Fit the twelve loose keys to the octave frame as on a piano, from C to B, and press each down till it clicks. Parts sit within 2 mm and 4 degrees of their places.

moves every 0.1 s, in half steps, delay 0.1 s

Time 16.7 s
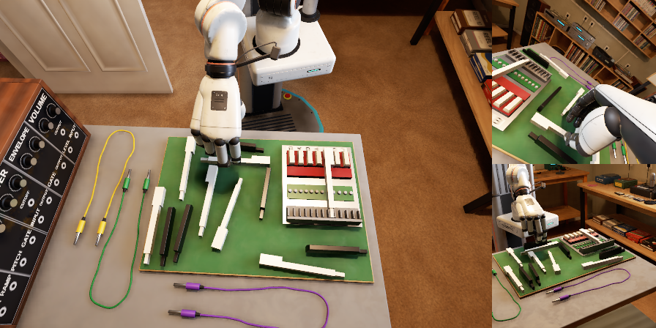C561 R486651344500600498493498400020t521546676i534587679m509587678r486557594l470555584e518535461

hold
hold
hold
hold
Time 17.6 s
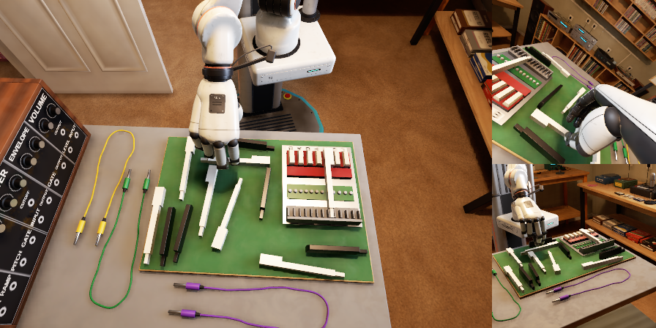C561 R485653344499600498495498400020t521546676i534587679m509587678r486557594l470555584e517535460

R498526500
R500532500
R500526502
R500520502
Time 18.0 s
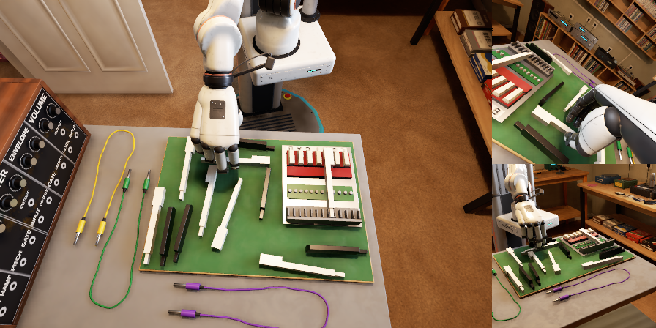C561 R485658344499600498495498400020t521546676i534587679m509587678r486557594l470555584e516535457

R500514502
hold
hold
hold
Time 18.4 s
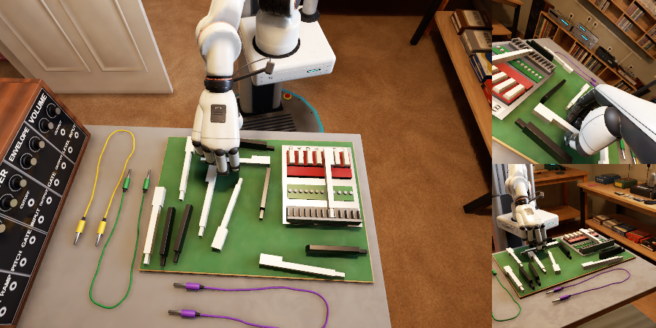C561 R485661344499600498495498400020t521546676i534587679m509587678r486557594l470555584e515536455

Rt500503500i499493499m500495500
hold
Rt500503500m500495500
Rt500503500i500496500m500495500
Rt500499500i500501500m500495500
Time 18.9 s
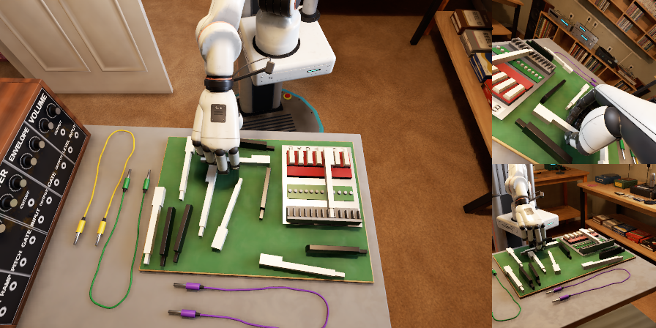C561 R485661344499600498495498400012t521548676i533581678m509582678r486557594l470555584e515536455

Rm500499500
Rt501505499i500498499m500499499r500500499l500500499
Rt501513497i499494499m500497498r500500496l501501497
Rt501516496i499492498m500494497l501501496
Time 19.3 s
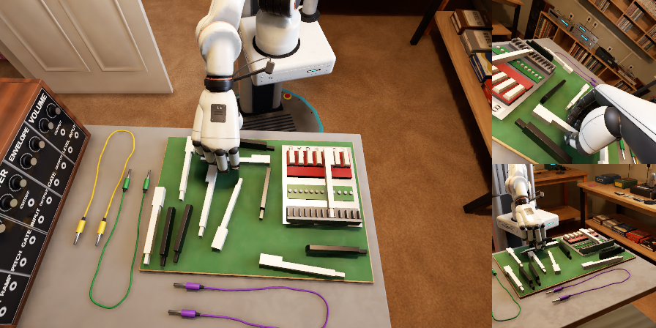C561 R485661344499600498495498400011t521548676i533581678m509580678r486557594l470555584e515536455

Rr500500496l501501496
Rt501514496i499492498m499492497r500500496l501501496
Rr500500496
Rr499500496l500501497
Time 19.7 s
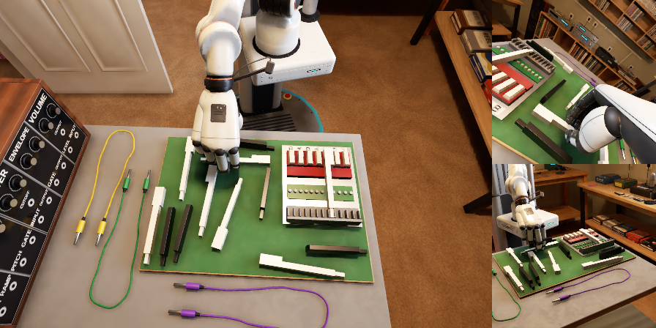C561 R485661344499600498495498400008t521551676i534580678m509580678r486557589l470557579e515536455

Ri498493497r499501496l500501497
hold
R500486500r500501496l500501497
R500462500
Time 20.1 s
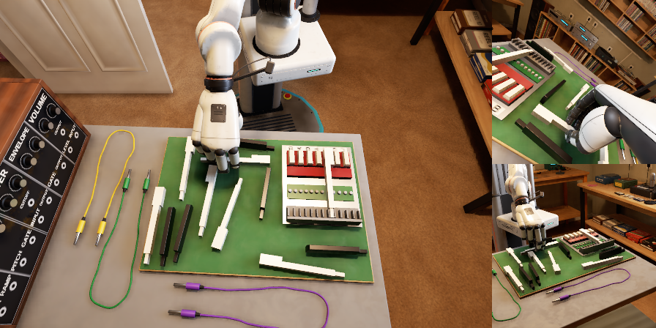C561 R485661344499600498495498400008t521550676i533579678m509579678r486558584l470558575e515536455

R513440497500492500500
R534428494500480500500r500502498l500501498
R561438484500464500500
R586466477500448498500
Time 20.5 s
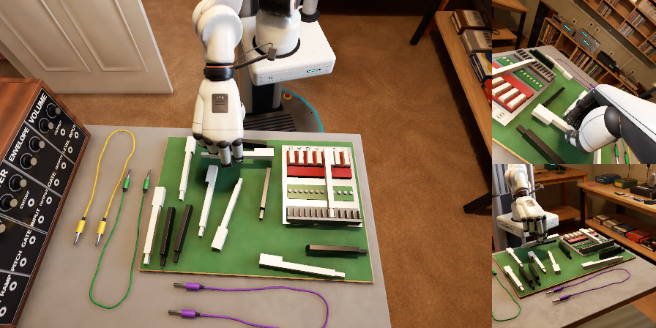C561 R488649343499600497502497400008t521550676i533579678m509579678r486559581l469559573e518535461

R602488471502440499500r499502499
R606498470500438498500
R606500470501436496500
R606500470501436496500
